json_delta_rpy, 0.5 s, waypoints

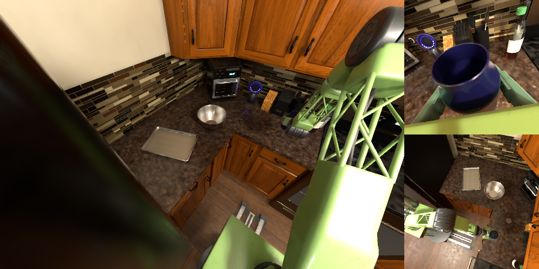R 941 186 237, 89 16 -42, 18 -98 0, 81. Base. Camera 3 243 865, 53 41 -74, 61 -79 0

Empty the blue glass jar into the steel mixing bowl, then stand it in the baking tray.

{"arm": {"position": {"x": -0.3, "y": 0.0, "z": 0.7}, "rotation": {"roll": 0.1, "pitch": 0.0, "yaw": 0.0}, "grip": 0.69}, "base": {"forward": 30.9, "left": 0.0, "turn_left": 5.9}}
